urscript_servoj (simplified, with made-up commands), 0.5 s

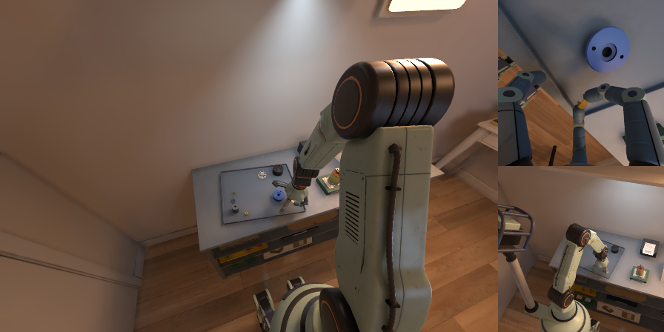R joints 16 26 126 6 20 43, 354 -112 840, 1 -1 -100, 43 -90 1, 49, tips 0 -66 145, 15 6 131, -15 4 131. Torso joints 268. Base. Camera 49 186 1515, 64 -20 -74, -30 -95 0
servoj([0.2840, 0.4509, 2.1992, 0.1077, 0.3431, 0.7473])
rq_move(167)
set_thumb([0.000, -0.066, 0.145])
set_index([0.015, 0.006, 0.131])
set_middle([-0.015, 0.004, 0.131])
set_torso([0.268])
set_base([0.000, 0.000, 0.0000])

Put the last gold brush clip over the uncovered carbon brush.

servoj([0.3746, 0.3164, 2.1060, 0.0219, 0.5860, 1.3326])
rq_move(195)
set_index([0.008, 0.005, 0.127])
set_middle([-0.007, 0.004, 0.127])
